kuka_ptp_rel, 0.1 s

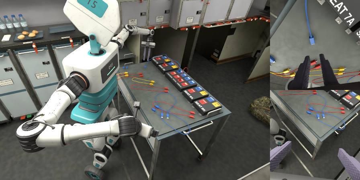R joints 127 72 -123 107 -46 67 120, 429 -228 1068, 6 63 -78, 99 -10 0, 128. L joints 64 99 -96 43 133 -97 -149, 164 685 911, 5 -49 -87, 100 6 2, 26. Torso joints 385. Base. Camera 556 -713 1728, -26 72 -64, 94 35 1

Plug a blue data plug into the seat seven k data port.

L: PTP_REL {A1 -0.91, A2 -1.05, A3 -2.43, A4 -0.97, A5 2.67, A6 1.30, A7 -1.38}
